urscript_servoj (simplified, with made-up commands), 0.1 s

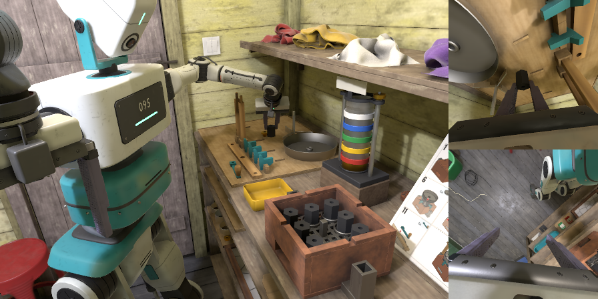R joints 42 112 -9 125 -55 107 -129, 240 -399 1137, 0 0 -100, 34 94 0, 128. L joints 96 92 -106 101 55 -95 115, 319 671 932, -14 57 -81, -97 -25 -1, 33. Torso joints 375. Base. Camera 557 -632 1403, -30 87 -40, 95 30 -7
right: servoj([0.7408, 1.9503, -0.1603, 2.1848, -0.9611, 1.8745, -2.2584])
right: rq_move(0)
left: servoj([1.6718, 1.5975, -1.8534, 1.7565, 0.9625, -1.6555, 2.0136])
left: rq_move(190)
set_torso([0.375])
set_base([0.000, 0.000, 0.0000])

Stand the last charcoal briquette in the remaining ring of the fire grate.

right: servoj([0.7424, 1.9505, -0.1614, 2.1851, -0.9608, 1.8743, -2.2586])
left: servoj([1.6744, 1.5960, -1.8115, 1.9204, 0.9525, -1.7083, 1.9916])
left: rq_move(211)
set_base([0.000, 0.000, 0.0003])
